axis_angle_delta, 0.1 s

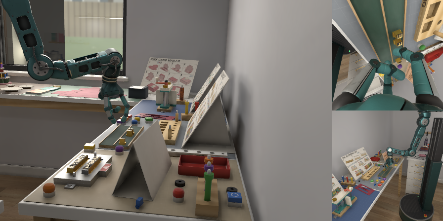R 443 4 72, 17 -39 -91, 37 -83 42, 34, tips 0 30 107, 20 11 153, -20 12 153. Base. Camera 282 -1251 372, 27 94 -20, 96 -27 4

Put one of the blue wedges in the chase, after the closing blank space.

position: 1.2 6.9 0.2; rotation: 0.05 0.00 1.00 9.5; gripper: 3.4; thumb: 0.0 0.0 -0.1; index: 0.0 0.0 0.0; middle: 0.0 0.0 0.0
